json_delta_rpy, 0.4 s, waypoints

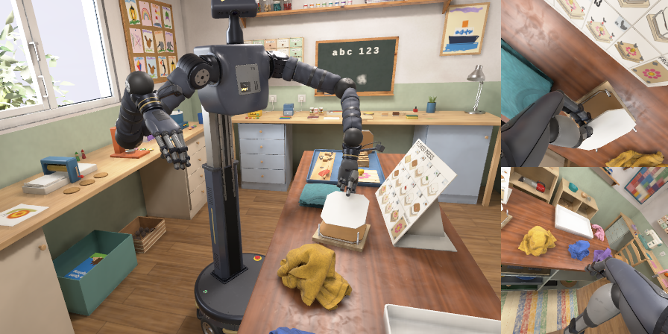R 344 -504 371, 0 0 -100, 100 0 0, 96, tips 15 -12 123, 21 106 124, 4 106 125, -13 107 122, -28 104 102. L 555 68 126, 29 -82 -49, 16 -46 87, 0, tips 15 -40 124, 25 -52 126, 7 -52 125, -10 -43 56, -22 -42 51. Base. Camera 1084 -907 629, -69 64 -34, 69 72 -5

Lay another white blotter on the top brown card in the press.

{"right": {"position": {"x": -0.7, "y": -0.6, "z": -0.1}, "thumb": {"thumb_x": 0.0, "thumb_y": 0.1, "thumb_z": 0.0}}, "left": {"position": {"x": 0.1, "y": -1.7, "z": -3.7}, "rotation": {"roll": -0.7, "pitch": -0.1, "yaw": 0.0}, "thumb": {"thumb_x": 2.8, "thumb_y": -17.1, "thumb_z": -6.1}, "index": {"index_x": -3.7, "index_y": 8.3, "index_z": -4.1}, "middle": {"middle_x": -1.1, "middle_y": 8.8, "middle_z": -4.3}, "ring": {"ring_x": -0.1, "ring_y": -0.3, "ring_z": -0.3}, "little": {"little_x": 0.7, "little_y": 0.9, "little_z": 0.7}}}
